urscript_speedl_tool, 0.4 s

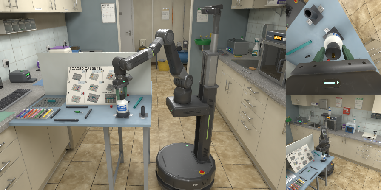R -149 514 1284, 0 100 0, -60 0 -80, 57. Base. Camera 1555, -1 37 93, 100 2 0

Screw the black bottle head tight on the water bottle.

speedl(in_tool([0.000, 0.001, 0.000, 0.00, 0.00, -0.73]), a=5)
rq_move(174)
set_base([0.000, 0.000, 0.000])
